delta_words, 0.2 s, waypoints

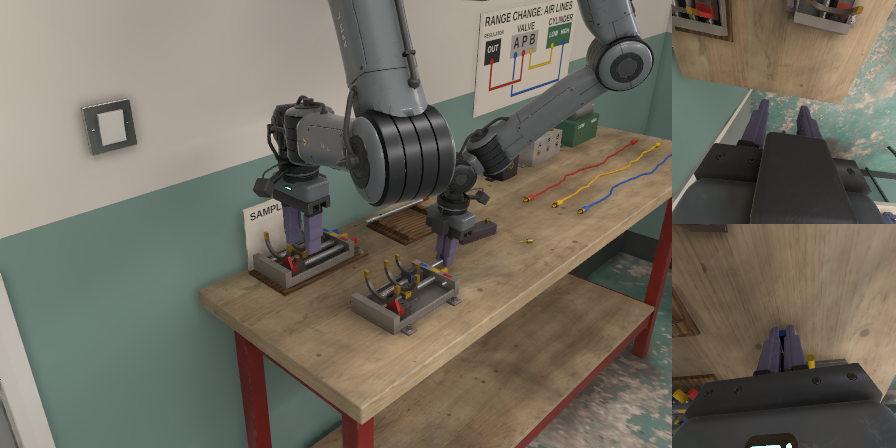R 228 668 1172, -6 100 3, 68 6 -73, 9. L -69 487 928, 0 100 0, 68 0 -73, 42. Base. Camera 692, -1 44 90, 100 3 0

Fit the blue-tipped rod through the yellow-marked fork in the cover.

R left 18 near 17 tipnear 2 tipright 3 close 9 L right 0 B500500500
